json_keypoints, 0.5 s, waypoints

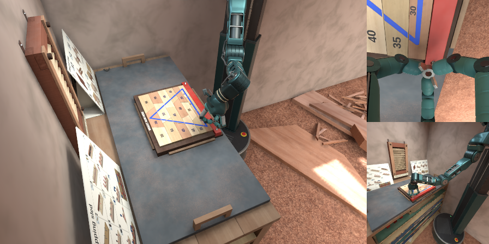R 584 152 93, 0 -1 -100, -50 87 -1, 14, tips 0 -16 135, 14 8 135, -12 7 135. Base. Camera 1297 396 872, -60 -34 -72, -50 87 1
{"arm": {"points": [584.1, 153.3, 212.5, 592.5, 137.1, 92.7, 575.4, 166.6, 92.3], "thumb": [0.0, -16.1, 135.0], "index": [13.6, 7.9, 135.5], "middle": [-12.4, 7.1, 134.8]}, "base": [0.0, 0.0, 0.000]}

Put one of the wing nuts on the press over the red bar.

{"arm": {"points": [582.4, 167.5, 211.9, 587.7, 158.6, 92.0, 577.2, 175.6, 91.9], "thumb": [0.0, -15.2, 134.6], "index": [9.9, 6.0, 133.5], "middle": [-10.2, 5.6, 133.5]}, "base": [-0.1, 0.0, -0.001]}
